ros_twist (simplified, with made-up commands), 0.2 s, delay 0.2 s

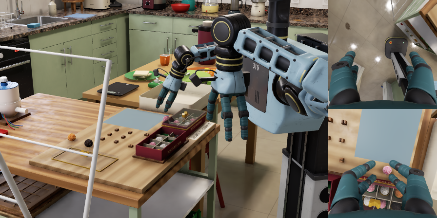R 267 -504 97, 33 -16 -93, -47 -88 -1, 29, tips 18 -22 131, 19 23 131, -19 22 131, -19 -22 131. L 301 279 313, 0 0 -100, 0 -100 0, 112, tips 19 66 131, 19 -66 131, -19 -66 131, -19 66 131. Base. Camera 676 1239 708, -22 -92 -33, -97 23 0

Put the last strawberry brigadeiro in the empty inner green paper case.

right_twist: {linear: {x: 0.002, y: -0.003, z: -0.003}, angular: {x: 0.00, y: 0.00, z: 0.00}}
right_gripper: {position: 0.029}
right_thumb: {thumb_x: 0.000, thumb_y: 0.000, thumb_z: 0.000}
right_index: {index_x: 0.000, index_y: 0.000, index_z: 0.000}
right_middle: {middle_x: 0.000, middle_y: 0.000, middle_z: 0.000}
right_ring: {ring_x: 0.000, ring_y: 0.000, ring_z: 0.000}
left_twist: {linear: {x: 0.000, y: 0.000, z: 0.000}, angular: {x: 0.00, y: 0.00, z: 0.00}}
left_gripper: {position: 0.112}
left_thumb: {thumb_x: 0.000, thumb_y: 0.000, thumb_z: 0.000}
left_index: {index_x: 0.000, index_y: 0.000, index_z: 0.000}
left_middle: {middle_x: 0.000, middle_y: 0.000, middle_z: 0.000}
left_ring: {ring_x: 0.000, ring_y: 0.000, ring_z: 0.000}
cmd_vel: {linear: {x: 0.000, y: 0.000}, angular: {z: 0.00}}
